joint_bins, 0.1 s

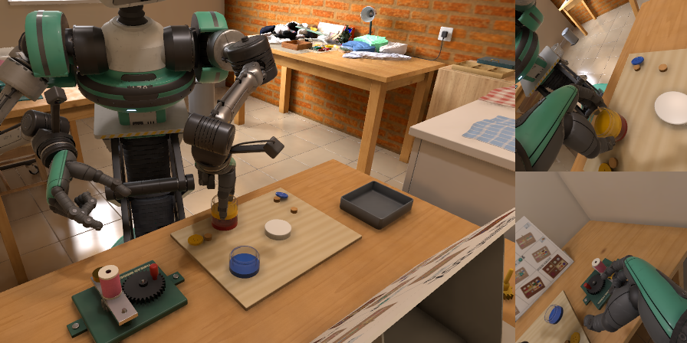R joints 43 40 -34 120 24 -57 113, 607 -77 113, 43 80 -42, 83 -53 -16, 47, tips 15 5 124, 15 89 125, 6 44 74, -10 40 66, -22 39 60. L joints 110 9 -111 45 120 -117 -163, 559 131 55, -1 -1 -100, 95 -31 0, 45, tips 15 -17 124, 24 -77 125, 6 -77 125, -10 -43 56, -22 -41 51. Torso joints 160. Base. Camera 1195 -14 478, -84 28 -47, 30 95 4

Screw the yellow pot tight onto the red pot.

128 128 128 128 128 128 128 124 128 128 128 128 128 128 128 128 128 128 128 128 128 128 128 132 127 119 130 136 131 127 81 128 134 131 128 123 130 128 125 130 128 128 128 128 128 128 128 128 128 128
